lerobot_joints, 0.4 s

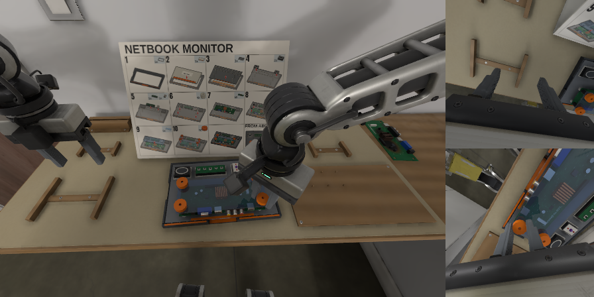R joints 116 24 -118 127 -79 63 131, 301 -68 916, 0 0 -100, 59 80 0, 24. L joints 127 79 -122 124 -82 89 52, 339 326 964, 0 0 -100, 15 -99 0, 70. Torso joints 383. Base. Head 4 47. Camera 120 5 1255, 68 4 -73, 7 -100 0
{"right_j1.pos": 116.2, "right_j2.pos": 24.0, "right_j3.pos": -117.5, "right_j4.pos": 127.4, "right_j5.pos": -79.3, "right_j6.pos": 63.4, "right_j7.pos": 131.5, "right_grip.pos": 22, "left_j1.pos": 126.9, "left_j2.pos": 78.5, "left_j3.pos": -122.3, "left_j4.pos": 124.4, "left_j5.pos": -82.2, "left_j6.pos": 89.5, "left_j7.pos": 52.4, "left_grip.pos": 64, "t1.pos": 382.5, "forward.pos": 0.0, "left.pos": 0.0, "turn_left.pos": 0.0, "pan.pos": 3.8, "tilt.pos": 47.1}

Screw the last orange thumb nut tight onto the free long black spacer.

{"right_j1.pos": 117.9, "right_j2.pos": 23.3, "right_j3.pos": -119.1, "right_j4.pos": 127.4, "right_j5.pos": -78.2, "right_j6.pos": 61.7, "right_j7.pos": 161.5, "right_grip.pos": 0, "left_j1.pos": 126.8, "left_j2.pos": 78.6, "left_j3.pos": -122.4, "left_j4.pos": 124.5, "left_j5.pos": -82.2, "left_j6.pos": 89.4, "left_j7.pos": 52.4, "left_grip.pos": 64, "t1.pos": 382.9, "forward.pos": 0.0, "left.pos": 0.0, "turn_left.pos": 0.0, "pan.pos": 3.8, "tilt.pos": 47.1}
